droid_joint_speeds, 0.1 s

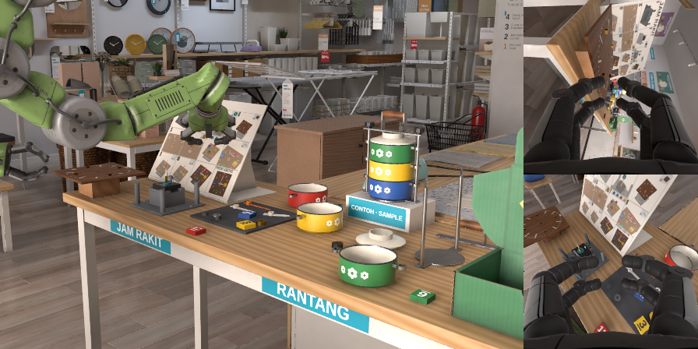R joints 17 -24 65 66 71 -88 60, 598 -177 213, 64 51 -58, 63 -78 0, 28, tips 18 -22 130, 18 22 131, -18 22 130, -18 -22 130. L joints 53 -7 51 23 115 -110 102, 500 343 102, 74 -65 -17, 13 -11 99, 17, tips 18 17 146, 18 -17 147, -18 -17 147, -18 17 147. Torso joints 776. Base. Camera -622 -1135 462, 82 53 -22, 55 -84 0

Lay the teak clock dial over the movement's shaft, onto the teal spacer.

[-0.01, 0.00, 0.00, 0.00, -0.01, 0.00, 0.00, 0.78, 0.000, 0.000, 0.000, 0.000, 0.000, 0.000, 0.000, 0.000, 0.000, 0.000, 0.000, 0.000, -0.06, 0.23, -0.29, -0.12, -0.03, 0.12, -0.23, 0.86, 0.000, 0.000, 0.000, 0.000, 0.000, 0.000, 0.000, 0.000, 0.000, 0.000, 0.000, 0.000, 0.000, 0.000, 0.000, 0.00]
